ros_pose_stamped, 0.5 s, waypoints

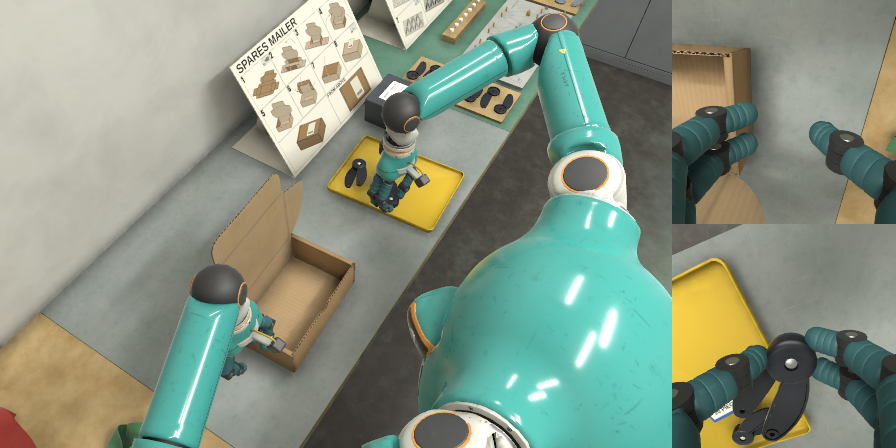R 376 -274 917, -1 -1 -100, 30 95 -1, 24, tips 0 -18 145, 12 22 146, -12 25 146. L 399 179 954, 0 -10 -100, -4 99 -10, 34, tips 0 26 145, 12 -25 146, -12 -25 147. Base. Camera 35 472 1881, 33 -51 -79, -84 -54 -1
right_pose: {position: {x: 0.3763, y: -0.2736, z: 0.9166}, orientation: {x: -0.151, y: -0.988, z: 0.004, w: 0.002}}
right_gripper: {position: 0.0244}
right_thumb: {thumb_x: 0.0000, thumb_y: -0.0181, thumb_z: 0.1447}
right_index: {index_x: 0.0115, index_y: 0.0216, index_z: 0.1458}
right_middle: {middle_x: -0.0115, middle_y: 0.0250, middle_z: 0.1458}
left_pose: {position: {x: 0.3994, y: 0.1787, z: 0.9542}, orientation: {x: -0.020, y: 0.999, z: -0.049, w: 0.001}}
left_gripper: {position: 0.0337}
left_thumb: {thumb_x: 0.0000, thumb_y: 0.0255, thumb_z: 0.1452}
left_index: {index_x: 0.0115, index_y: -0.0251, index_z: 0.1464}
left_middle: {middle_x: -0.0115, middle_y: -0.0254, middle_z: 0.1470}
base: {forward: 0.0000, left: 0.0000, turn_left: 0.000}

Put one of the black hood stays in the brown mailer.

right_pose: {position: {x: 0.3968, y: -0.0787, z: 0.9184}, orientation: {x: -0.083, y: -0.997, z: -0.003, w: 0.002}}
right_gripper: {position: 0.0094}
right_thumb: {thumb_x: 0.0000, thumb_y: -0.0039, thumb_z: 0.1392}
right_index: {index_x: 0.0115, index_y: 0.0098, index_z: 0.1421}
right_middle: {middle_x: -0.0115, middle_y: 0.0143, middle_z: 0.1431}
left_pose: {position: {x: 0.3996, y: 0.1786, z: 0.9547}, orientation: {x: -0.020, y: 0.999, z: -0.049, w: 0.001}}
left_gripper: {position: 0.0339}
left_index: {index_x: 0.0115, index_y: -0.0245, index_z: 0.1461}
left_middle: {middle_x: -0.0115, middle_y: -0.0255, middle_z: 0.1470}
base: {forward: -0.0001, left: 0.0000, turn_left: 0.000}
